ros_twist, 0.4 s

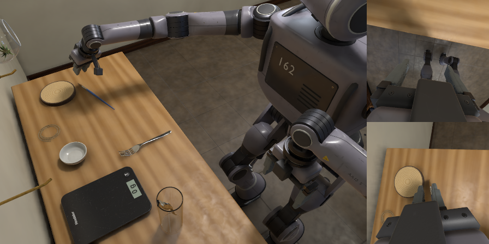R 621 -586 94, 29 -47 -83, -94 -32 -14, 22. L 344 194 162, 0 0 -100, 0 -100 0, 94. Camera 727 379 787, -33 -58 -75, -86 50 0

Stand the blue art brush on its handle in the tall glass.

right_twist: {linear: {x: 0.000, y: 0.000, z: -0.075}, angular: {x: 0.00, y: 0.00, z: 0.00}}
right_gripper: {position: 0.022}
left_twist: {linear: {x: 0.000, y: 0.000, z: -0.075}, angular: {x: 0.00, y: 0.00, z: 0.00}}
left_gripper: {position: 0.094}
